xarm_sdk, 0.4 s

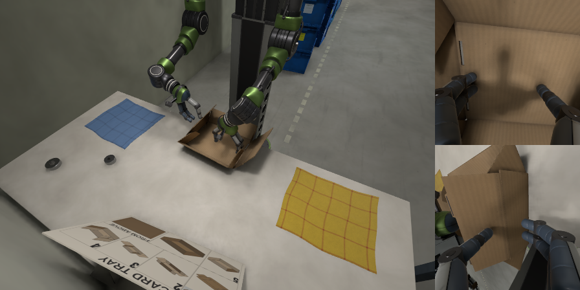R 437 -5 96, 0 57 -82, 0 -82 -57, 48, tips 0 -33 145, 12 32 146, -12 32 146. L 440 169 18, 1 1 -100, 2 -100 -1, 100, tips 0 58 145, 12 -59 146, -12 -58 146. Base. Camera 947 469 693, -54 -37 -76, -55 83 -2
right.set_servo_cartesian([436.8, -4.7, 96.0, -145.1, -0.1, 0.2])
right.set_gripper_position(322)
right.move_thumb(0.0, -33.3, 144.8)
right.move_index(11.5, 31.6, 146.2)
right.move_middle(-11.5, 31.6, 146.4)
left.set_servo_cartesian([439.9, 169.5, 17.9, -179.6, -0.4, 1.2])
left.set_gripper_position(672)
left.move_thumb(0.0, 58.4, 145.1)
left.move_index(11.5, -58.7, 146.2)
left.move_middle(-11.5, -58.0, 145.9)
base.move(0.0, 0.0, 0.0)

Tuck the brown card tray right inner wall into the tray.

right.set_servo_cartesian([437.3, 4.9, 94.1, -146.8, 0.0, 0.2])
right.set_gripper_position(391)
right.move_thumb(0.0, -40.4, 145.6)
right.move_index(11.5, 33.4, 146.2)
right.move_middle(-11.5, 33.5, 146.4)
left.set_servo_cartesian([438.0, 169.9, 9.2, -180.0, -0.2, 0.8])
left.set_gripper_position(663)
left.move_thumb(0.0, 58.4, 146.2)
left.move_index(11.5, -57.3, 146.8)
left.move_middle(-11.5, -56.6, 146.7)
